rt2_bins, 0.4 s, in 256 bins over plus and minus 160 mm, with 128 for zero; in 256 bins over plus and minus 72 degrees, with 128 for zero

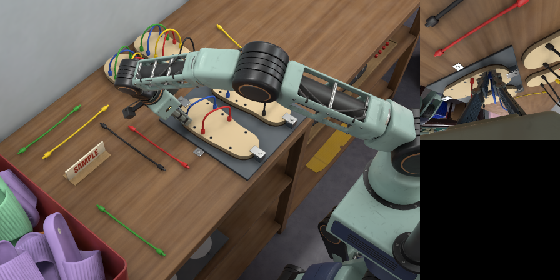R 589 95 60, -11 -47 -88, 98 -22 -1, 11. Base. Camera -46 761 1191, 38 -46 -80, -77 -63 0

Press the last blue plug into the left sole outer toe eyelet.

0 128 128 121 128 128 128 255 128 128 128
